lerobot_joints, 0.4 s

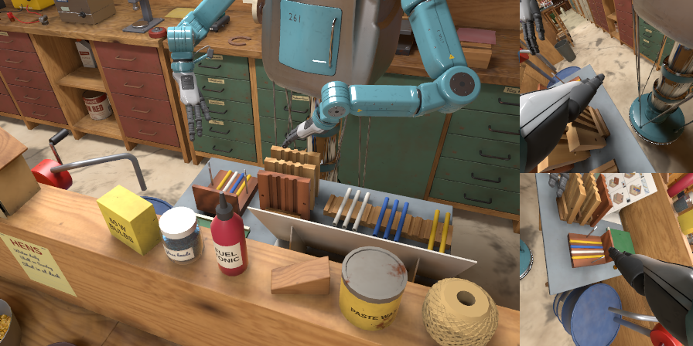R joints 31 40 -36 113 47 -87 -10, 416 -222 204, -6 -30 -95, 62 73 -27, 29, tips 55 104 74, 27 143 97, 4 153 101. L joints 30 42 -54 113 69 -78 -16, 279 142 141, -34 17 -93, -23 94 25, 29, tips 55 -104 74, 26 -143 97, 5 -153 102. Torso joints 504. Base. Camera 1099 591 835, -59 -49 -64, -59 80 -6
{"right_j1.pos": 30.7, "right_j2.pos": 40.1, "right_j3.pos": -35.8, "right_j4.pos": 113.2, "right_j5.pos": 46.6, "right_j6.pos": -87.0, "right_j7.pos": -9.6, "right_grip.pos": 31, "right_thumb_x.pos": 55.2, "right_thumb_y.pos": 103.8, "right_thumb_z.pos": 74.1, "right_index_x.pos": 26.7, "right_index_y.pos": 143.2, "right_index_z.pos": 96.6, "right_middle_x.pos": 3.8, "right_middle_y.pos": 153.3, "right_middle_z.pos": 101.5, "left_j1.pos": 29.6, "left_j2.pos": 42.4, "left_j3.pos": -53.8, "left_j4.pos": 113.1, "left_j5.pos": 68.9, "left_j6.pos": -78.0, "left_j7.pos": -15.8, "left_grip.pos": 30, "left_thumb_x.pos": 55.4, "left_thumb_y.pos": -104.2, "left_thumb_z.pos": 74.1, "left_index_x.pos": 26.4, "left_index_y.pos": -143.0, "left_index_z.pos": 96.7, "left_middle_x.pos": 4.7, "left_middle_y.pos": -152.8, "left_middle_z.pos": 102.4, "t1.pos": 504.2, "forward.pos": 0.0, "left.pos": 0.0, "turn_left.pos": 0.0}

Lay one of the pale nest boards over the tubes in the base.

{"right_j1.pos": 36.5, "right_j2.pos": 33.3, "right_j3.pos": -44.8, "right_j4.pos": 108.0, "right_j5.pos": 47.6, "right_j6.pos": -90.4, "right_j7.pos": -20.6, "right_grip.pos": 30, "right_thumb_x.pos": 55.3, "right_thumb_y.pos": 103.8, "right_thumb_z.pos": 74.0, "right_index_x.pos": 26.8, "right_index_y.pos": 143.0, "right_index_z.pos": 97.1, "right_middle_x.pos": 3.9, "right_middle_y.pos": 152.8, "right_middle_z.pos": 102.1, "left_j1.pos": 34.3, "left_j2.pos": 50.9, "left_j3.pos": -49.5, "left_j4.pos": 110.0, "left_j5.pos": 86.4, "left_j6.pos": -91.6, "left_j7.pos": -16.3, "left_grip.pos": 30, "left_thumb_x.pos": 55.4, "left_thumb_y.pos": -104.3, "left_thumb_z.pos": 74.0, "left_index_x.pos": 26.4, "left_index_y.pos": -143.0, "left_index_z.pos": 96.7, "left_middle_x.pos": 4.7, "left_middle_y.pos": -153.0, "left_middle_z.pos": 102.3, "t1.pos": 504.2, "forward.pos": -0.1, "left.pos": 0.0, "turn_left.pos": 0.0}
